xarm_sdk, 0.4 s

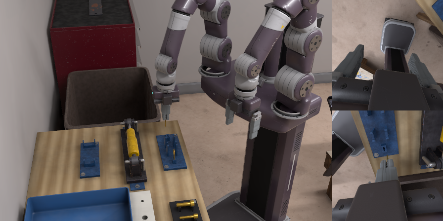R 344 -154 101, -2 -3 -100, 87 -50 0, 2. L 280 164 191, 0 0 -100, 0 -100 0, 94. Camera 1202 918 997, -53 -66 -54, -78 63 0
right.set_servo_cartesian([343.7, -154.2, 100.7, 179.8, 2.1, 60.2])
right.set_gripper_position(17)
left.set_servo_cartesian([280.2, 163.9, 191.2, -180.0, 0.1, 0.0])
left.set_gripper_position(850)

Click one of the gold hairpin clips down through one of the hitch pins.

right.set_servo_cartesian([415.8, -233.1, 128.2, 180.0, 2.5, 59.8])
right.set_gripper_position(2)
left.set_servo_cartesian([280.5, 163.5, 191.3, -180.0, 0.1, 0.0])
